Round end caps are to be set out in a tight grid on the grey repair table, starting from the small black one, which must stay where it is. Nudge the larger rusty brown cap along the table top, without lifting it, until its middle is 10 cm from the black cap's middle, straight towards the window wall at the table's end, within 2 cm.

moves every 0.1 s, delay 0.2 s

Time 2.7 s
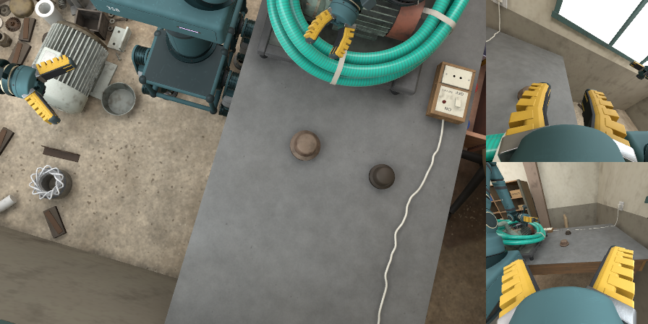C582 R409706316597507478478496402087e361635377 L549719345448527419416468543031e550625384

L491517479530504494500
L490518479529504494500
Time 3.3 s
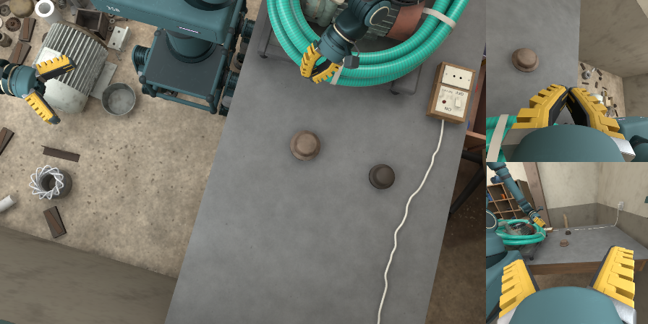C582 R409706316597507478478496402087e361635377 L543731331449574457414456527000e540619379

L488533469524496490500
L487540466518492489500
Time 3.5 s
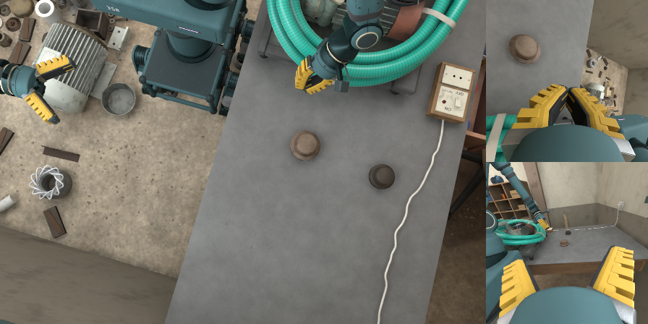C582 R409706316597507478478496402087e361635377 L540737326453584473412457518000e542622374

L487545464509488488500
L488545467500483487500
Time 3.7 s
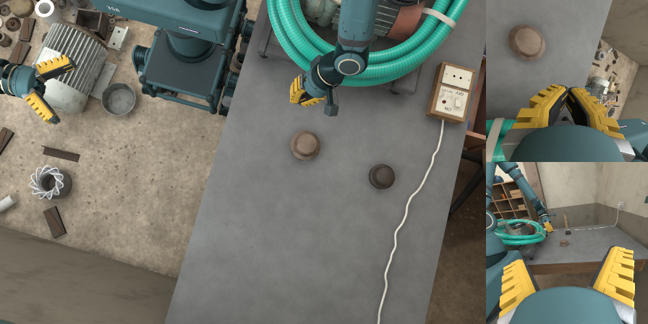C582 R409706316597507478478496402087e361635377 L538745319461591483408462508000e544626366

L491536474491480486500
L493526483486479485500
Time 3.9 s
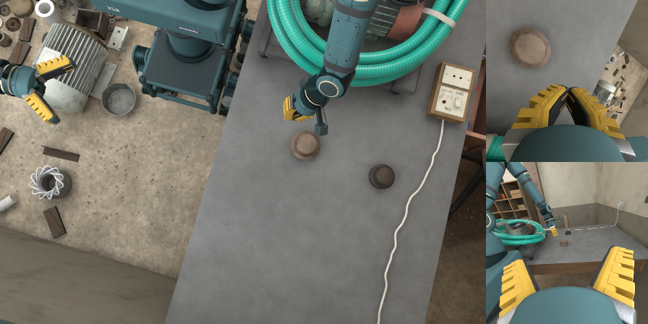C582 R409706315597507478478496402087e361635377 L535754311471594480404470498000e546632357

L496518489484479484500e527526498
L497512492484479485500
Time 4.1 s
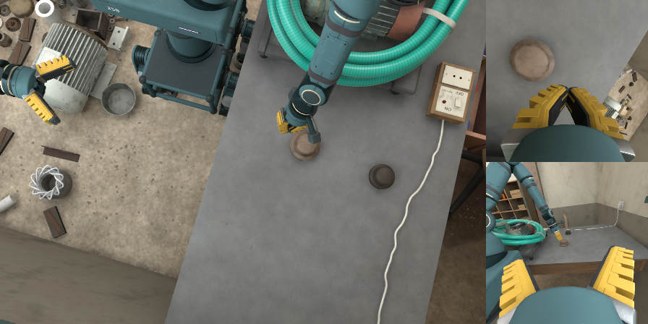C582 R409706316597507478478496402087e361635377 L533760306485594468403480486000e551637355

L496508492483479485500
L497506495483478485500
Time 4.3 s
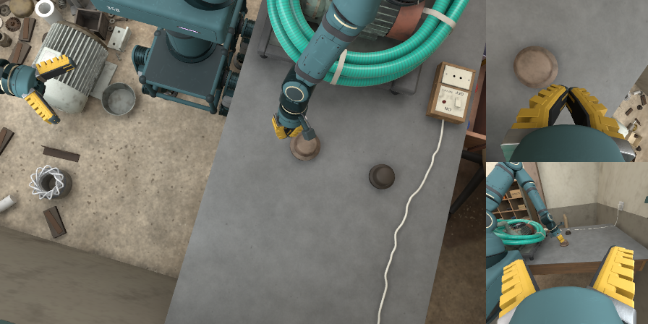C582 R409706316597507478478496402087e361635377 L532763304500590457404488474000e555643353

L498505498484479485500
L498504499485480485500
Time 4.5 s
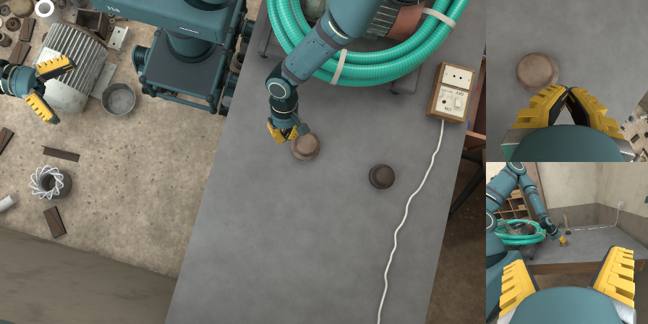C582 R409706316597507478478496402087e361635377 L531764303517583447408494460000e558649349

L498503501486482486500
L498502502489485489500
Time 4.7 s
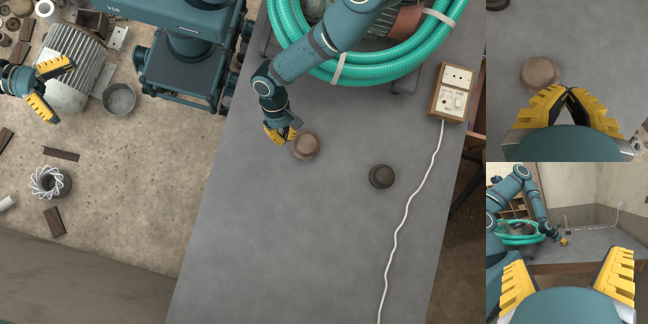C582 R409706316597507478478496402087e361635377 L531765302533574442414498448000e558657342

L499502502492490492500
L500501501495494495500
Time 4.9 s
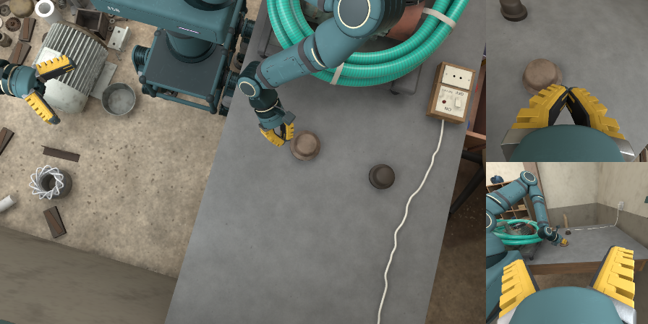C582 R409706316597507478478496402087e361635377 L530765302545566440420499440000e557664337

hold
L500500501499498499500
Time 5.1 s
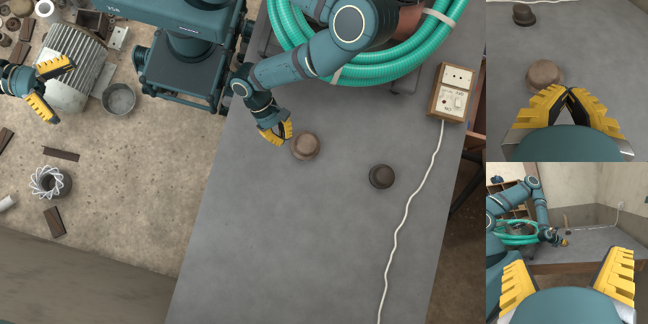C582 R409706316597507478478496402087e361635377 L530765302550562439423500436000e556668334

hold
L500500500500500500500
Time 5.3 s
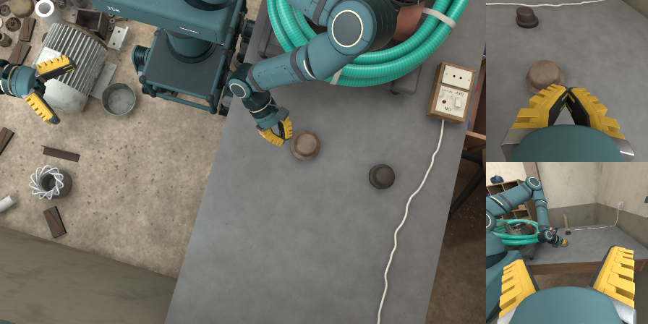C582 R409706316597507478478496402087e361635377 L530765302551561440424500435000e556669334

L502501501
L504504503
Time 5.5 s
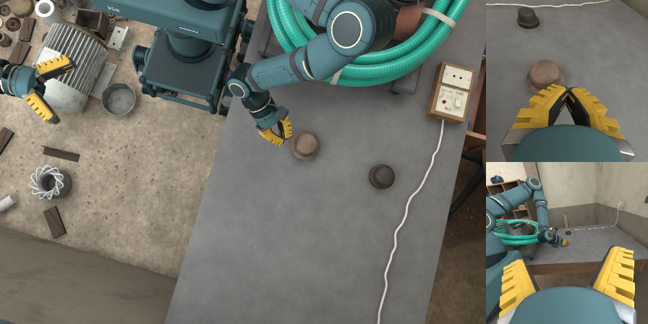C582 R409706316597507478478496402087e361635377 L530765302551561439424500435000e556669334

L507508506
L512512509
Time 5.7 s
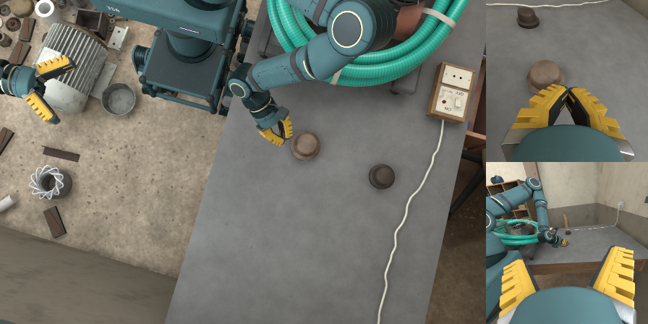C582 R409706316597507478478496402087e361635377 L530766303551561440424500435000e557669334

L516516512
L519516511
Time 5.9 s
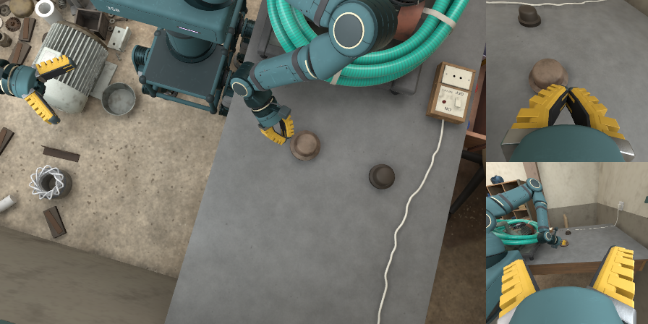C582 R409706316597507478478496402087e361635377 L533768305551561440424500435000e558671335

L519513507
L517508500
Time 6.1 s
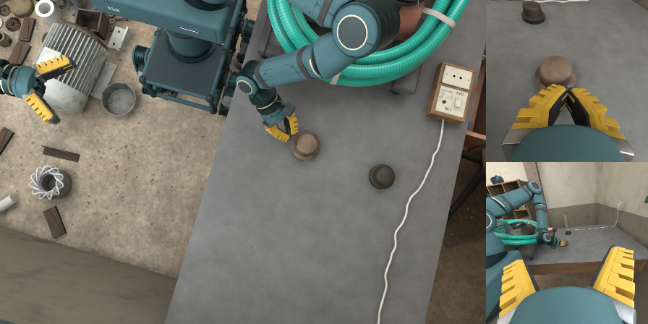C582 R409706316597507478478496402087e361635377 L537772307551561440424500435000e561673336

L515505493
L515501486
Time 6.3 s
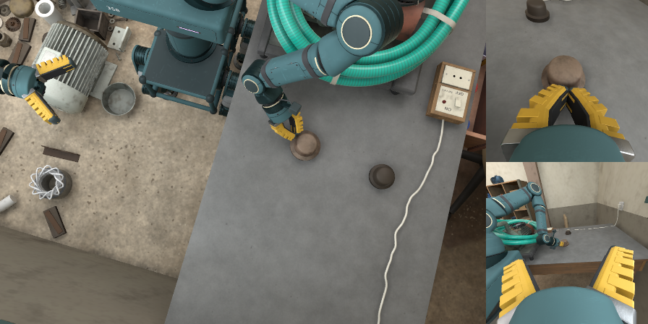C582 R409706316597507478478496402087e361635377 L540774307551561439424500435000e562674338

L518500481499500499500
L521500476
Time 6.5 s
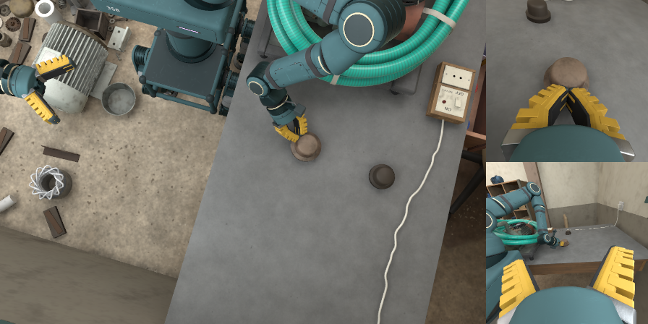C582 R409706316597507478478496402087e361635377 L543774305551561439424500435000e563673339

L523501473499500499500
L524501471
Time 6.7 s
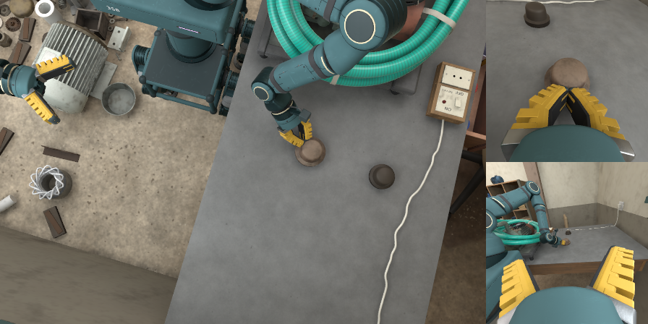C582 R409706316597507478478496402087e361635377 L547774301552560439424500435000e563672339

L524500472499500499500
L524500472
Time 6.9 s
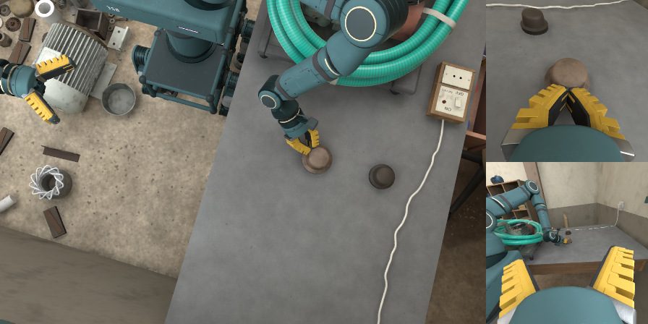C582 R409706316597507478478496402087e361635377 L552774295552559439424500435000e563671340

L525500472499500499500
L525500472
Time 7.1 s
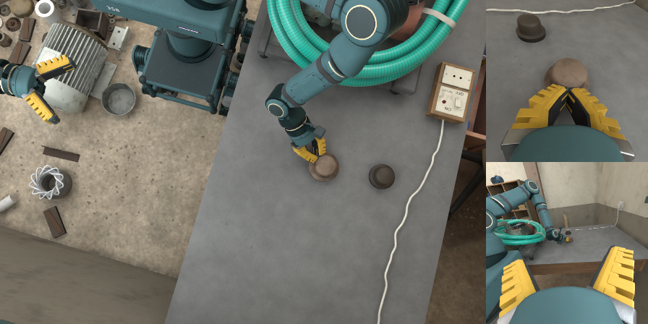C582 R409706316597507478478496402087e361635377 L556774289553558438424500435000e563670340

L524500472499500499500
L523501474
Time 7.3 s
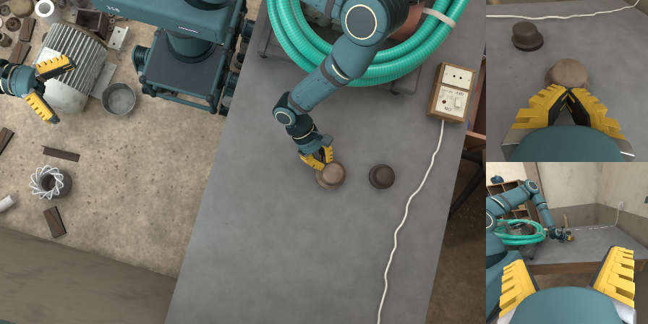C582 R409706316597507478478496402087e361635377 L561774284553558438424500435000e563670340

L519501478
L514501484
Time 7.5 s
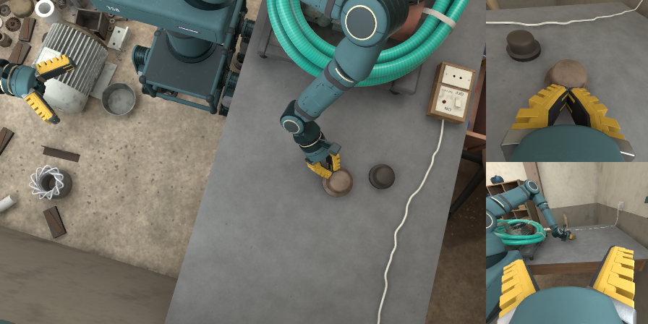C582 R409706316597507478478496402087e361635377 L566774278553557437424500435000e563671340

L507501491499500500500
L503501496
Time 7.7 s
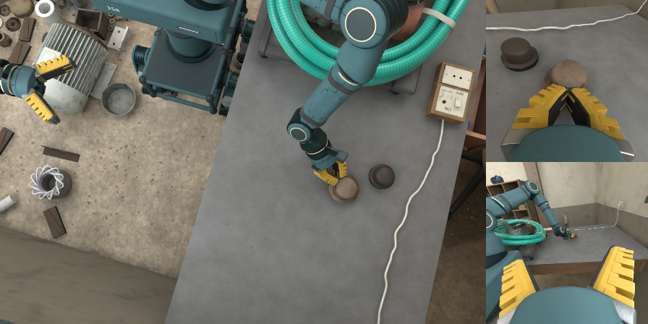C582 R409706316597507478478496402087e361635377 L569774275553557438424500435000e563671339

hold
hold
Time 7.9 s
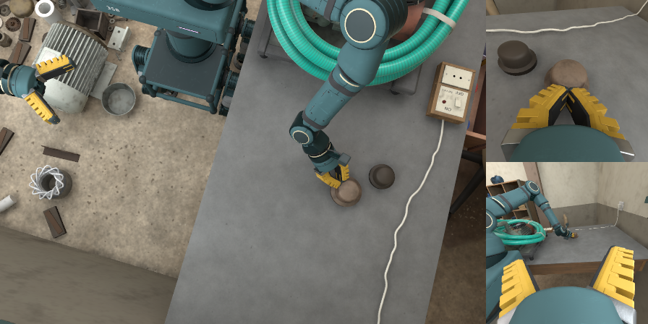C582 R409706316597507478478496402087e361635377 L570774274553556437424500435000e563672339

L498500502501498500500
L495499503501495500500
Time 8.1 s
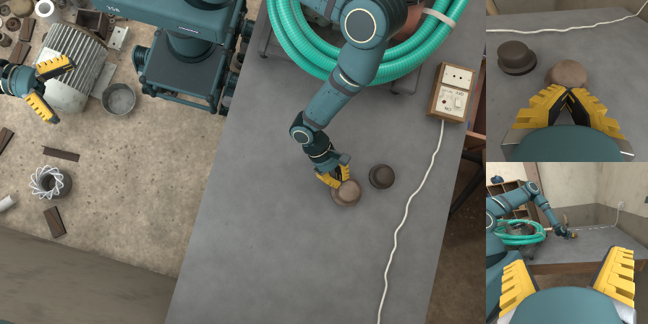C582 R409706316597507478478496402087e361635377 L570774274553556437424500435000e563672339

L492499500500488500500
L491500496500482500500
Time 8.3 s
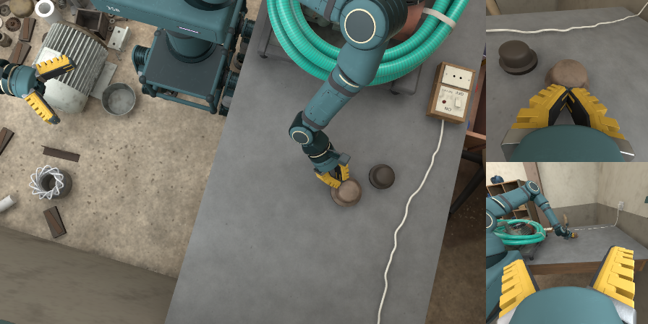C582 R409706316597507478478496402087e361635377 L569774274556557439426500433000e562672339

L499501491500484500500
L508502489500490500500
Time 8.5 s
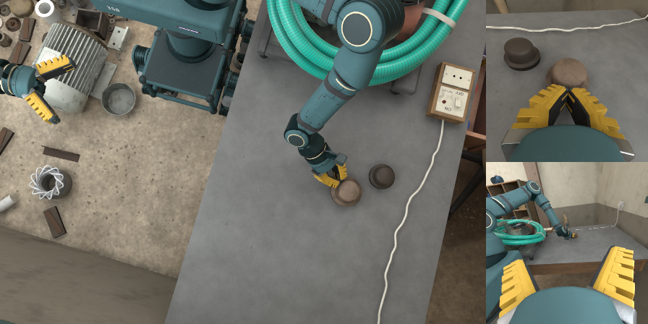C582 R409706316597507478478496402087e361635377 L567774274563557446435500424000e560673335

L516501488
L521501485499499499500
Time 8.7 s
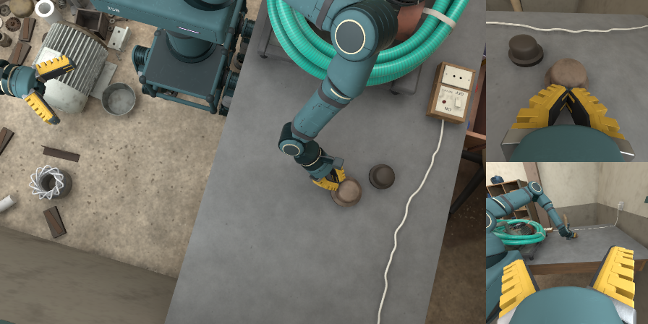C582 R409706316597507478478496402087e361635377 L568774272567557451441500419000e559675334

L526501482
L528501481499500499500
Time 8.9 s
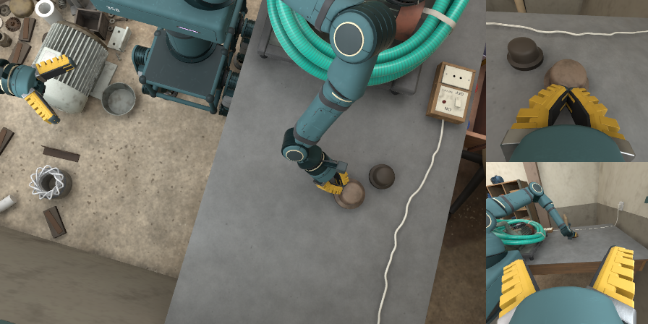C582 R409706316597507478478496402087e361635377 L572774269567556452442500419000e559676333

L528500481
L525500482500500499500
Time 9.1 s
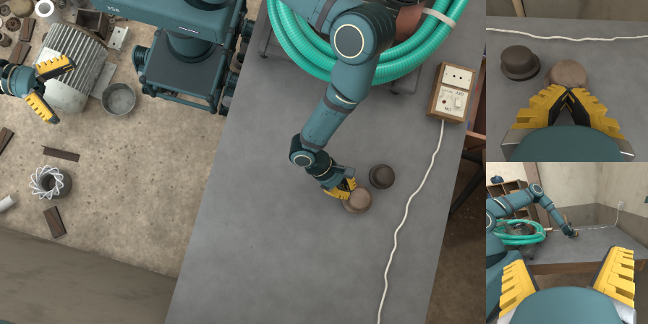C582 R409706316597507478478496402087e361635377 L578774265568555451442500419000e560677333

L518500487
L513500492
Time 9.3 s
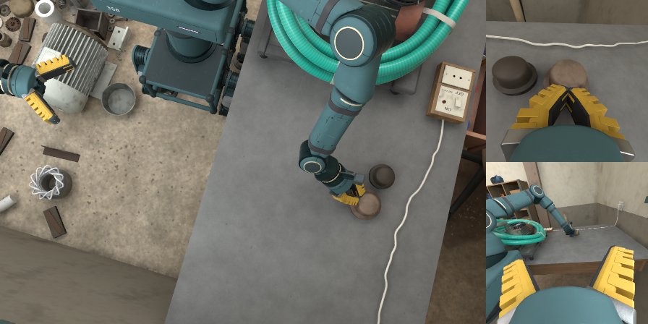C582 R409706316597507478478496402087e361635377 L583774261568555452442500418000e560679333

L507501496
hold
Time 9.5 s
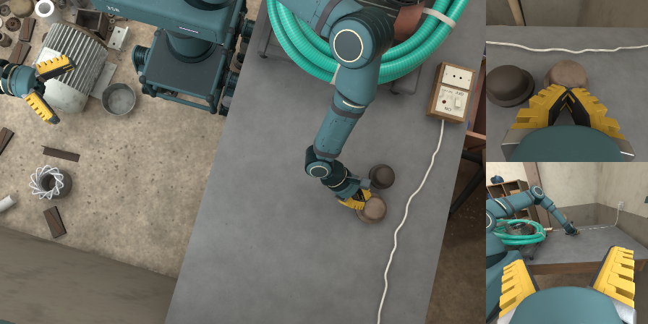C582 R409706316597507478478496402087e361635377 L586774259568555452442500418000e560680333

hold
L497498502
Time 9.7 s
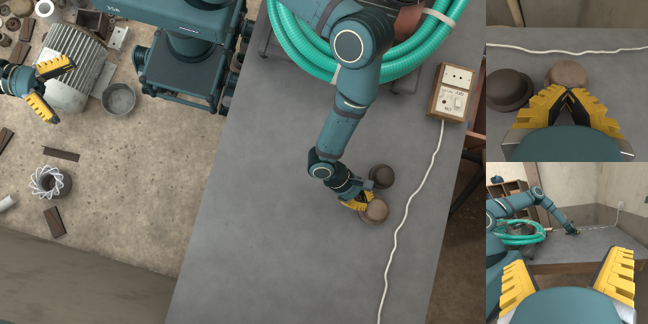C582 R409706316597507478478496402087e361635377 L586774259568555451442500418000e560680333

L493494505
L487486509
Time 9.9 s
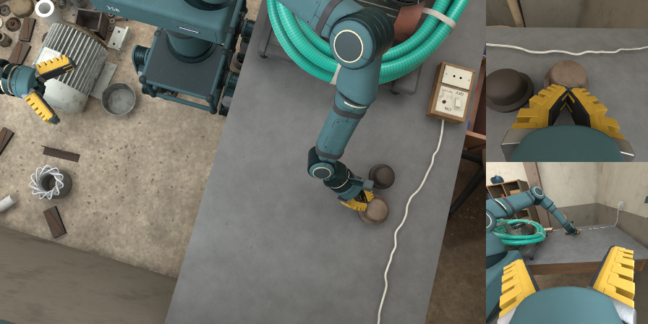C582 R409706316597507478478496402087e361635377 L586774259568555452442500418000e560680333

L483477511
L482466512
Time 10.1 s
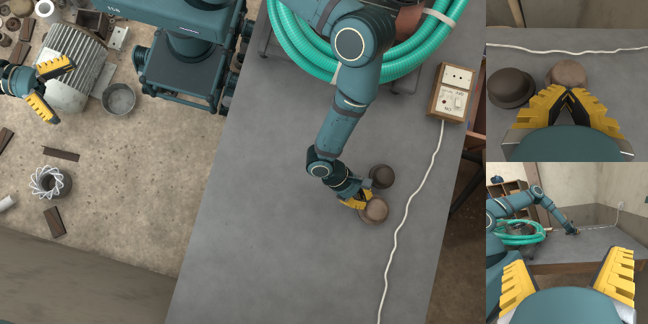C582 R409706316597507478478496402087e361635377 L584772261568555451442500419000e560677334

L482459512499500500540
L484456511500500500540
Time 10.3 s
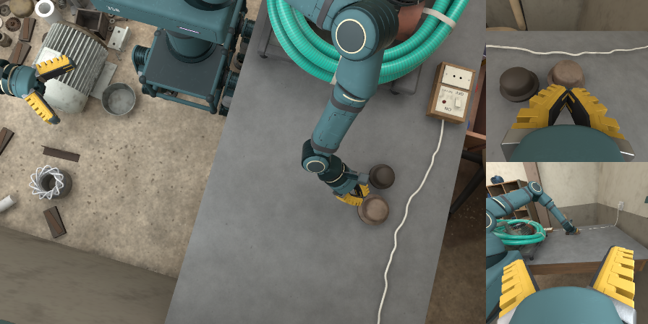C582 R409706316597507478478496402087e361635377 L580765263568555451442500419000e559670336

L486456510500500500540
L488460507500500500540
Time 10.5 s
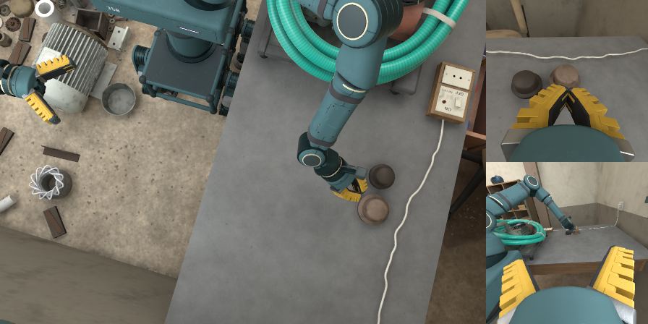C582 R409706316597507478478496402087e361635377 L577756266568554451442500419000e557661339

L491464506500499500540
L494474504500499500540
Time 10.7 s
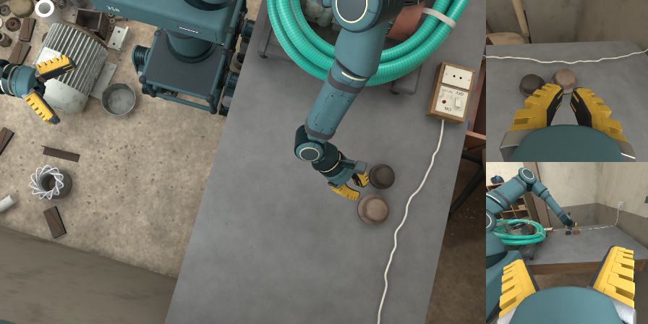C582 R409706316597507478478496402087e361635377 L574747268568554451442499419039e555654342

L496484502500500500532
L498494501
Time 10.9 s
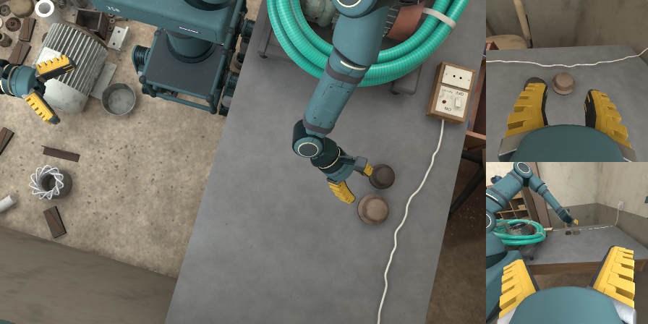C582 R409706316597507478478496402087e361635377 L573741269568554451442499418071e553649344

L500498500
hold
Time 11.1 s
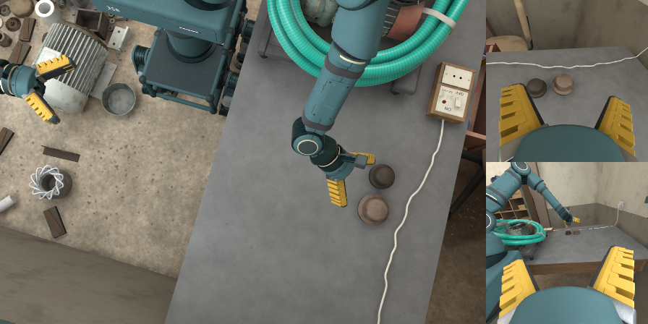C582 R409706316597507478478496402087e361635377 L572739269568554451442499419087e553647345

hold
hold
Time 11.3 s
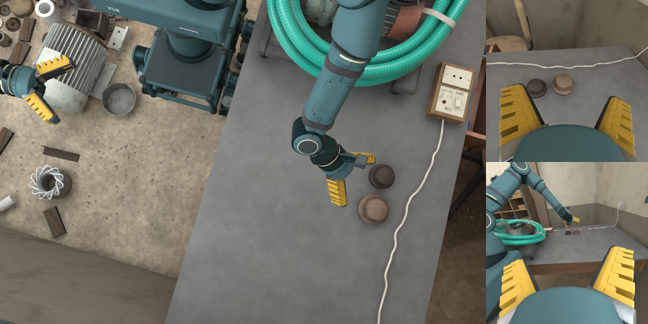C582 R409706316597507478478496402087e361635377 L572739269568554451442499419087e553647345

hold
hold
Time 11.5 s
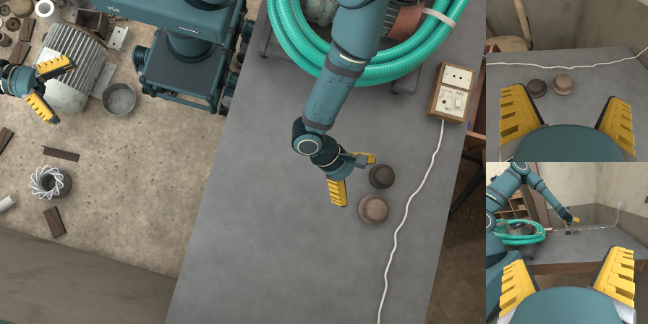C582 R409706316597507478478496402087e361635377 L572739269568554451442500419087e553647345

hold
hold
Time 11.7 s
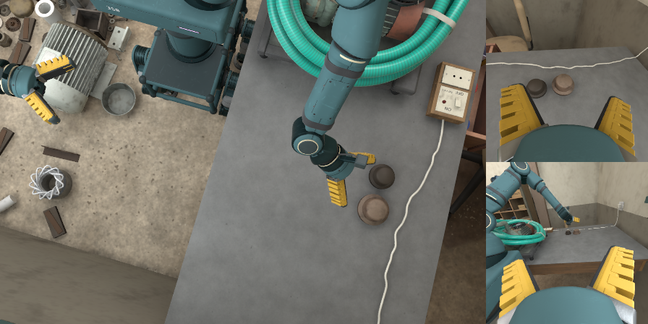C582 R409706316597507478478496402087e361635377 L572739269568554451442500419087e553647345

hold
hold
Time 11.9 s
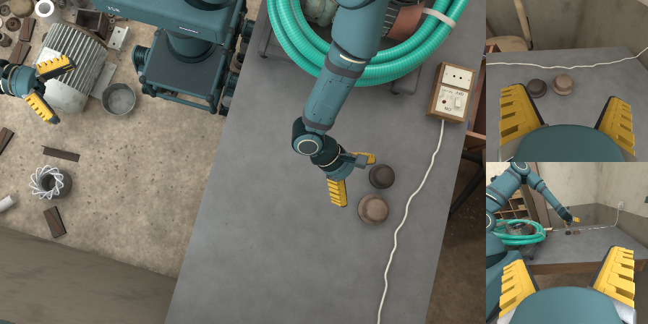C582 R409706316597507478478496402087e361635377 L572739269568554451442500419087e553648345

done
